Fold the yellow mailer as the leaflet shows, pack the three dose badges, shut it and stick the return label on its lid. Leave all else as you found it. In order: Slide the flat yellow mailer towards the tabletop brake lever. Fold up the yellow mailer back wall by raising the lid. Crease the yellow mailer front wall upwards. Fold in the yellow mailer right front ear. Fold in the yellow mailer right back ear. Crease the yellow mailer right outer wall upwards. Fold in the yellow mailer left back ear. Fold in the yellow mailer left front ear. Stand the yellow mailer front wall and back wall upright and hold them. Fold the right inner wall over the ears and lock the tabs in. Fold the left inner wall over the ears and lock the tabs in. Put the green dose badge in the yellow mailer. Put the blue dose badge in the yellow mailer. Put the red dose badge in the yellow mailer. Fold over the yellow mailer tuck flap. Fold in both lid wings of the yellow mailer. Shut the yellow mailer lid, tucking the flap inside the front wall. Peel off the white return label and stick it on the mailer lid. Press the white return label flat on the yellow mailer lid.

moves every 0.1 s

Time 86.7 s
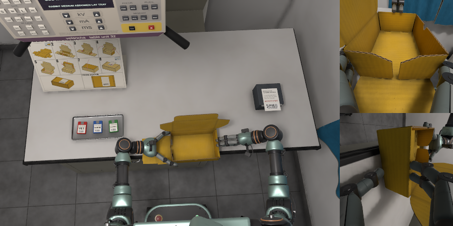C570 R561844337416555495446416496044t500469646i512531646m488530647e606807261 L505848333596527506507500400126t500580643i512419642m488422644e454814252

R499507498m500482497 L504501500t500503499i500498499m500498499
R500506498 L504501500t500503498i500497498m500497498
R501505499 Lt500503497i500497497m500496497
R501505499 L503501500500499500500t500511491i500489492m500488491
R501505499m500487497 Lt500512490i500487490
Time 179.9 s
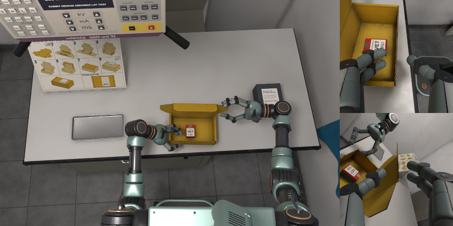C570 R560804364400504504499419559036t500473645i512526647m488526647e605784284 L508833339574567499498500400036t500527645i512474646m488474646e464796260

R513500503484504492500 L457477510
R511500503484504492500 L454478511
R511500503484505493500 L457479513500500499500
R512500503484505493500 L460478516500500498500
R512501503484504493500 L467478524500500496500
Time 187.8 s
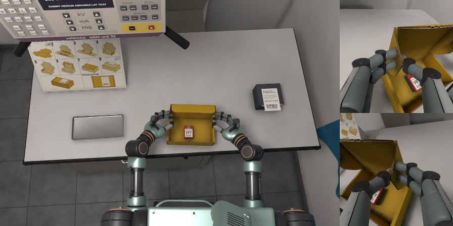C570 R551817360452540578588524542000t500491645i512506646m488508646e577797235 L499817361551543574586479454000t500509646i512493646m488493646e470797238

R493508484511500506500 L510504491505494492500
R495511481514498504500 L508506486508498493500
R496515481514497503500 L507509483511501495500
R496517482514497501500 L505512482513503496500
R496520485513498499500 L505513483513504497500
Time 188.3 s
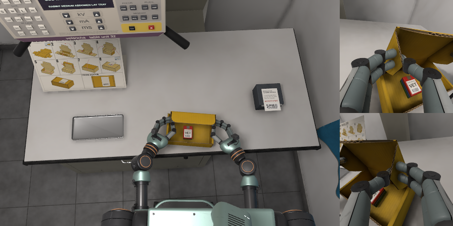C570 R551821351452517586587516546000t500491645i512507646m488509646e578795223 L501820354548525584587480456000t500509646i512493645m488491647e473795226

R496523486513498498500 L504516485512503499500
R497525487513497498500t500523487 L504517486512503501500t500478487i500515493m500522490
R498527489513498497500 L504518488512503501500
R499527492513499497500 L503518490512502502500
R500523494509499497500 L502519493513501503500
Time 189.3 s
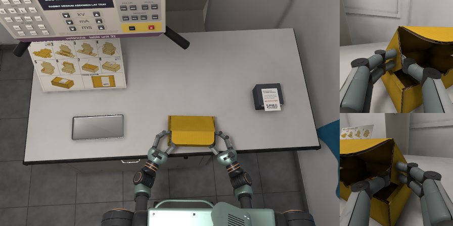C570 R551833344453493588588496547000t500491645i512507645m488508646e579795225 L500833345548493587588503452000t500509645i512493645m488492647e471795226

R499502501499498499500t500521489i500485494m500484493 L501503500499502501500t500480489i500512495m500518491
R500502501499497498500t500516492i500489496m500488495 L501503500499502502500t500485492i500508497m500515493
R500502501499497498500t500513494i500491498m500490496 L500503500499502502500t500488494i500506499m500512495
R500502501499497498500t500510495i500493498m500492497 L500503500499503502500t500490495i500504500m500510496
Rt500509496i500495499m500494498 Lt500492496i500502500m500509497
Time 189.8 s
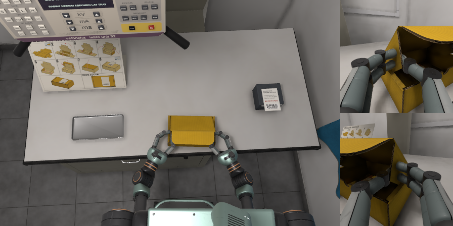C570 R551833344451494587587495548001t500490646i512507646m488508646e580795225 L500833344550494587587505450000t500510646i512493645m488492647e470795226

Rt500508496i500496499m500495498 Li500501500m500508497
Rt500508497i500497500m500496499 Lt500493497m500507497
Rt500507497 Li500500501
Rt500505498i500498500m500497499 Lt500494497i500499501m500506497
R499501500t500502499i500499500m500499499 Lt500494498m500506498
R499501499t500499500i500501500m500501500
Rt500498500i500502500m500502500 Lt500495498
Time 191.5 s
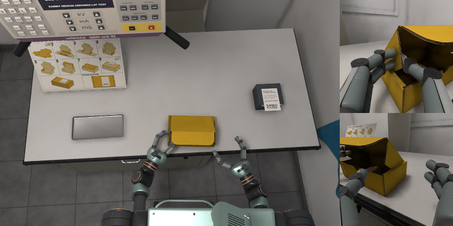C570 R566834330450495586586494550105t500438646i512560647m488560647e592792214 L500833345551495586586505450002t500511646i512491646m488491647e469796226

R528499496499500500500
R516497502494495499500t500499500
R503495510489491498500
R498494514487489498500t500501500
R497494514486489498500t500501500
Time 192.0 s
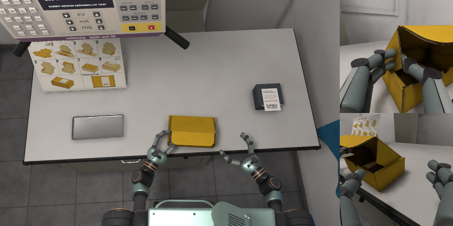C570 R571832334438510578579501562108t500437645i512562647m488562647e605790217 L500833345551495586586505450002t500511646i512491646m488492647e470796226

R497495513485489497500
R497494513485488498500
R497494513486488498500
R497495513486488498500
R497495513485489498500
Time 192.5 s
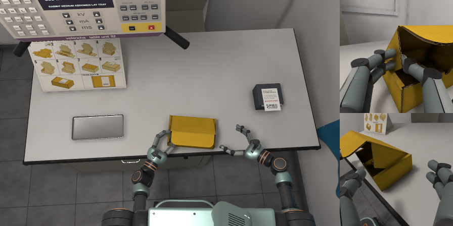C570 R569830341424531557564517575108t500437645i512562647m488562647e613791229 L500833345551495586586505450002t500510646i512491646m488492647e470796226

R497495513485489497500
R497494514485488497500
R497495513485489498500
R496495514485488498500
R495495513486488498500
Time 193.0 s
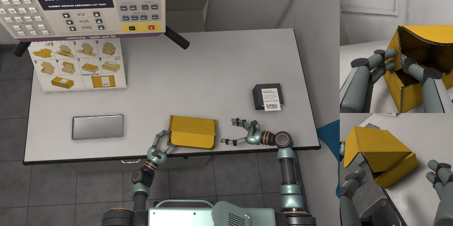C570 R567828348416547528547537580108t500437645i512562647m488562647e613792250 L500833345551495586586505450002t500510646i512491646m488492647e470796226

R496494513486489497500
R496495513486489497500
R496495514486488498500 L500500499
R495495514486488498500
R492495518487489497500
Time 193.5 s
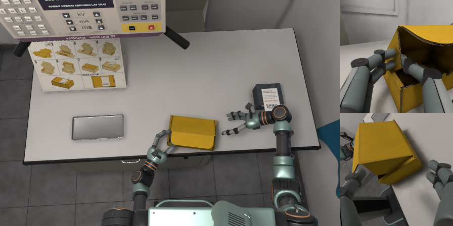C570 R565826355416554496532556576108t500437645i512562647m488562647e606788276 L500833345551495586586505450002t500510646i512491646m488492647e470796226

R486495522487489497500
R478496526491492498500
R472497529496497499500
R478498521499499499500
hold
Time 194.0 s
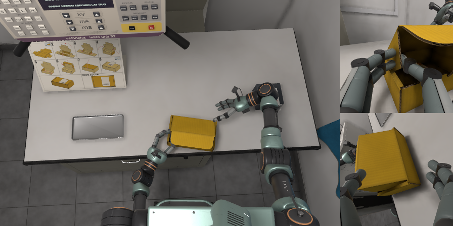C570 R555825368418554481526564572108t500437645i512562647m488562647e595773302 L500833345551495586586505449002t500510646i512491646m488492647e470795226

R499500499
hold
hold
R488500497500502500500
R472502492499505500500
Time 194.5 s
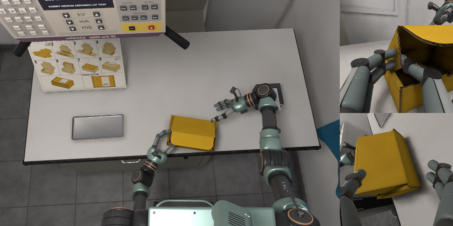C570 R551825367418554483528564571108t500437645i512562647m488562647e594774301 L501833345551495586586505449001t500510646i512491646m488492647e470795226

R462503489499507500500
R461503489499507500500
R465505489499506500500
R471507490500504500500
R478510491501503500500
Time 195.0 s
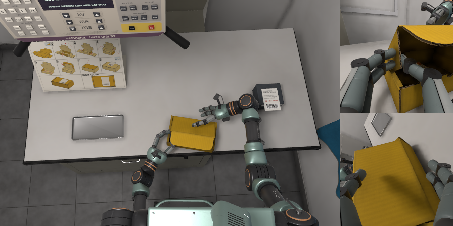C570 R532829362417554491535565567108t500437645i512562647m488562647e583784289 L500833345551495586586505449001t500510646i512491646m488492647e470796226

R485512493
R491509495
R497504497
hold
hold
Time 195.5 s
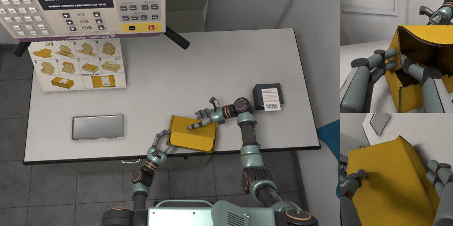C570 R529832360416554492536565567108t500437645i512562647m488562647e581785287 L500833345551495586586505449001t500510646i512491646m488492647e469796226

L499500497500503500500m500504498
L498500495500507500500t500498499m500502499
L498500494500509500500t500501500i500499500m500499500
L498500492500509500500t500502500i500498500m500499500
L497499487t500503500i500497500m500498500
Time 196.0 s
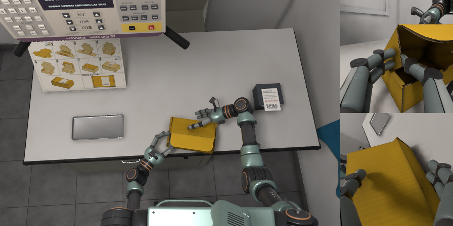C570 R529832360416554492536565567108t500437645i512562647m488562647e581786287 L500834342561495579579506439005t500512646i512490647m488490648e465796227

L496499482t500504500i500496500m500497500
L495498480t500509499i500491500m500489499
R500499498 L492499480t500516499i500483500m500483499
L483499484t500515500i500485500m500484499
L475499488
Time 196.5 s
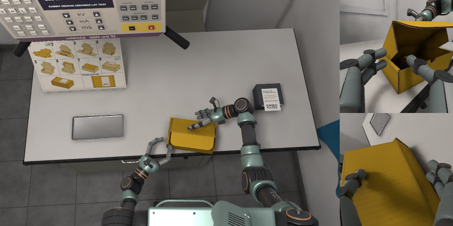C570 R529832360416554492536565567108t500437645i512562647m488562647e581786287 L494834332561496579579506439038t500528646i512474647m488474647e460794220

L471499492t500504500i500495500m500495500
L469499496
L469499498
L472499499501501501500
L486497497505504505500
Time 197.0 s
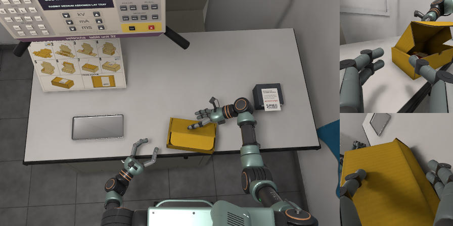C570 R529832360416554492536565567108t500437645i512562647m488562647e581786287 L478834331563495578578508438043t500530645i512471647m488471647e446791220

L501494495509507510500
L508492494511508512500
L510492494511509512500
L510492494511509512500
L509492494511509513500
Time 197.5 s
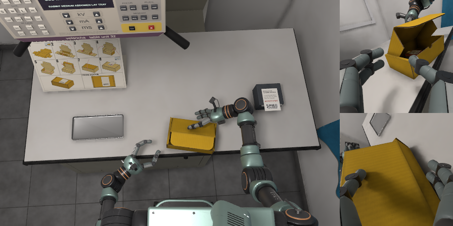C570 R529832360416554492536565567108t500437645i512562647m488562647e581786287 L482830328575496566562537431043t500531645i512471647m488471647e442790221

L509492493511509513500
L509492494510509512500
L509492494510509512500
Rt500499500 L508492494511509512500
L508492493511509512500
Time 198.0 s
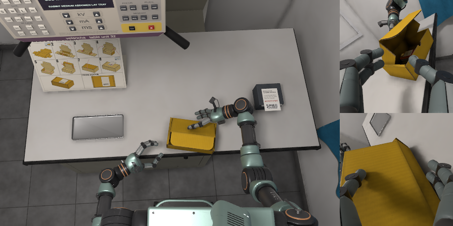C570 R529832360416554492536565567108t500437645i512562647m488562647e581786287 L487826324585503552538563432043t500531645i512471647m488471647e438790222

L509492494510509512500
L509492494510509512500
L509492494511509512500
Rt500500501 L509492493511509512500
L509491494510509512500
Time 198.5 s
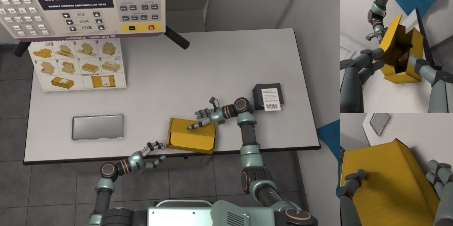C570 R529832360416554492536565567109t500436646i512562647m488562647e581786287 L492822321591515538511581443043t500531645i512471647m488471647e436789223

Rt500501500 L510491494510509512500
Rt500501500 L510491494511509512500
L509492494511509512500
L509492494510509512500
Rt500501500 L512492494511509512500
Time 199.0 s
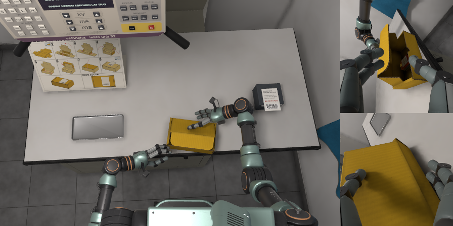C570 R529832360416554492536565567108t500436646i512562647m488562647e581786287 L497819318591530527482590461043t500531645i512471647m488471647e436789224

L516492496510509511500
L528495503507507508500
L541499510505504505500
L548502514
L547503515
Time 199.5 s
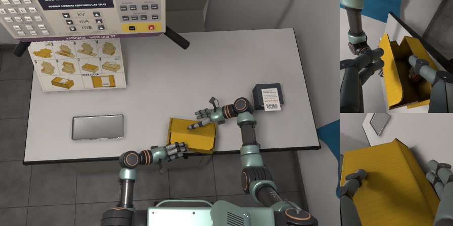C570 R529832360416554492536565567108t500437646i512562647m488562647e581786287 L516818322590537523470591473043t500531645i512471647m488471647e459796228

Rt500500499 L528501509
L508499502
hold
hold
hold
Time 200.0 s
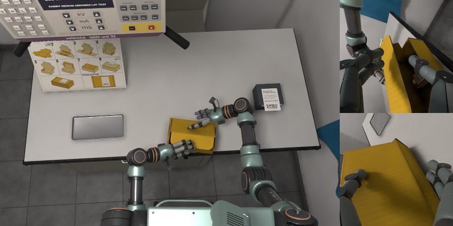C570 R529832360416554492536565567108t500437645i512562647m488562647e581786287 L521818324590537523469591473043t500531645i512471647m488471647e469797231

hold
Rt500500501
L500501500
hold
hold
hold
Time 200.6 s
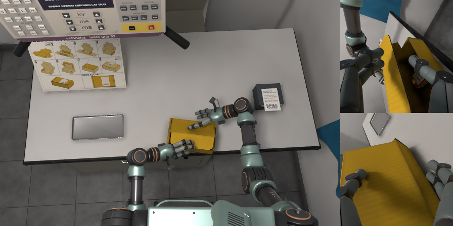C570 R529832360416554492536565567108t500437646i512562647m488562647e581786287 L521819324590537523469591472043t500531645i512471647m488471647e469797231

R499498496495499501500 L500507496500499500500
R498497493491499501500 L500514494
R499498493496499501500 L500516495
R499499495502499500500 L500515498
R500500496505500499500 L500514499
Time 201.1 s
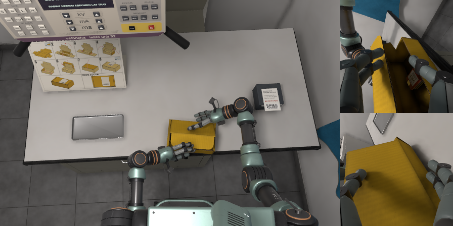C570 R529832358416553488534569564108t500437646i512562647m488562647e580785287 L521825323590537523470591472044t500531645i512471647m488469647e468796230

R500501496505500499500 L500513500
R500501496504500500500 L501512500m500502500
R499501496504500500500t500499499 L501512501
R499501496504500499500 L501511502
R500501497504500499500 L500510502m500502500
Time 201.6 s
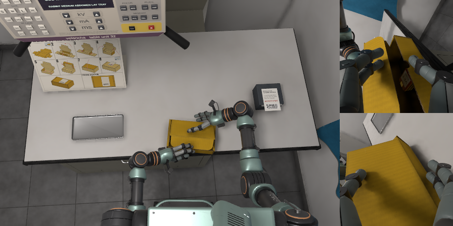C570 R529832357417555492535563569108t500437645i512562647m488562647e580788283 L521832323590537524470591472043t500531645i512471647m488470647e468797231

R500501497503500500500 L501508503
L501507505m500503500
R500500498502499500500 L501506506
L501505505m500503499
R500500498502500500500 L501504505m500503499
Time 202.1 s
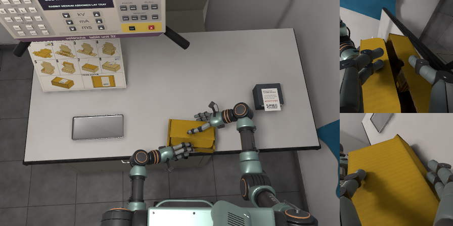C570 R529833356417555494535561571109t500436645i512562647m488562646e580789281 L521836326590537523470591472043t500531645i512471647m488470647e468797234

Rt500500501 L501503505
R500500498501500500500 L501502505m500503499
R500500499501500499500 L500501505m500503500
hold
hold
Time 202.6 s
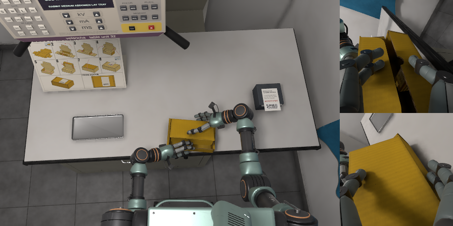C570 R529833356417556495535559573109t500437646i512562647m488563646e580789280 L522838328590537523470591473042t500531645i512471647m488471646e468797237

hold
R498500498503497500500m500499501 L502502500500497501500
R497501499505495500500m500498501 L503506499500494501500m500501500
R498502498507497499500 L502507498
R499502496508499499500 L501508497
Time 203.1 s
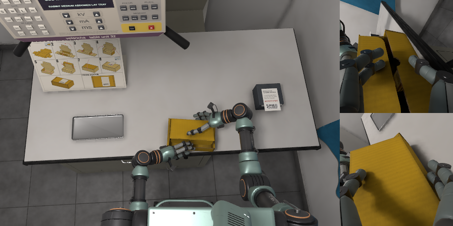C570 R528834356417556495532554578109t500437646i512562647m488563647e579789280 L522840328588538528470591471042t500531645i512471647m488473646e470797235

R499502495508500499500t500500499 L500509497m500499500
R500502495507500499500m500497500 L500508497
R500502497505500500500 L500505498m500498501
R500501498504500500500 L500500498m500498501
R500500498503500500500t500499500 L499494491
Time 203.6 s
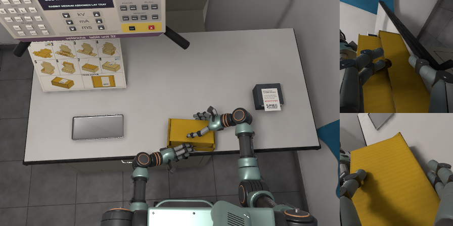C570 R528835355418557501533545583108t500437645i512562647m488563646e578791275 L522843327588538528470591471042t500531645i512471647m488473646e470797234

R500500498503500500500m500497501 L497489484
L488487480m500497500
Rm500500501 L479487479m500499500
Rt500501501m500501500 L474487479500500499500
Rt500502501 L472488481
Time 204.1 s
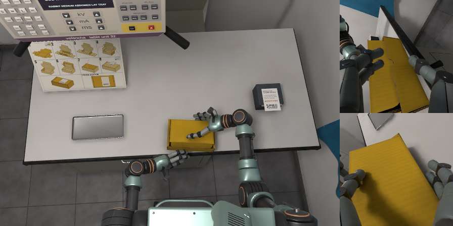C570 R528835354418557503532543584109t500435645i512562647m488561647e578792274 L514837317588538528470591471043t500531645i512471647m488470647e462795224

L471489482
L473490483
Rt500503501 L484493489
L495497496
hold
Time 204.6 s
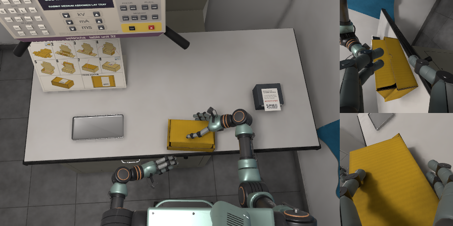C570 R528835354418557502532543584109t500436646i512562647m488562647e578792274 L503833310588537528471591471043t500531645i512471647m488470647e448791217

hold
R499502498508498499500t500503500
R498504497516497498500
R499506497519498498500t500504500
R500506497520499499500
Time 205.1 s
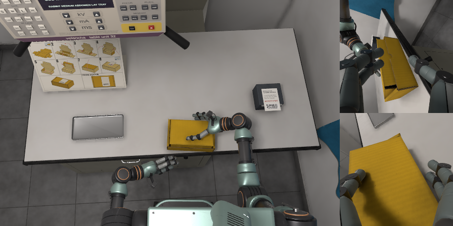C570 R527837354418557510530527592109t500436645i512562647m488562647e577793269 L503833310588537528471591471043t500531645i512471647m488470647e448791217

R500506497519500499500
R500506498518500499500t500503501
R500503499512500499500
hold
hold
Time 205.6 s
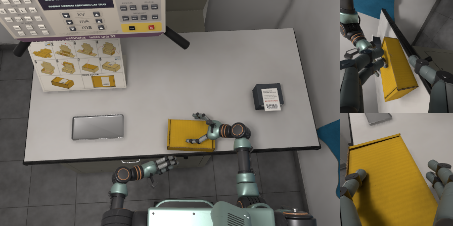C570 R527839353419554523530504595108t500437645i512562647m488562647e576795261 L503833310588537528471591471043t500531645i512471647m488470647e448791217

hold
R500495504496500500500t500509500i500491500m500493499 L500497508495498499500t500492500i500508500m500509500
R501488508492500500500t500512500i500488500m500489500 L499495517489496497500t500488500i500512500m500513500
R505480510492500501500t500510500i500488500m500489500 L498494522487495496500t500488500i500512500m500513500
R510476508493500501500t500506500i500488500m500488500 L498494522487495496500t500488500i500512500m500512500
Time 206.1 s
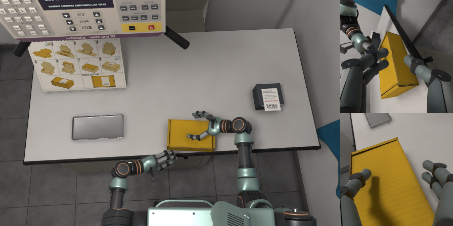C570 R528834356419556518530513595087t500448646i512551647m488552647e577794266 L503832317588538528476587458023t500520645i512480647m488481647e448793223

R516472503496500500500t500504500i500488500m500488500 L499493520488496496500t500494498i500504498m500505498
R522471498t500504500i500488500m500488500 L500493519489496497500t500498500i500503500m500504500
R527479496507499499500t500507500i500488500m500488500 L499493519488495497500t500496499i500504499m500505499
R531490495514498497500t500508500i500488500m500488500 L499494520488495496500t500488495i500510497m500510496
R533495495516497496500t500509500i500488500m500488500 L499494521488495496500t500499500i500501500m500501500
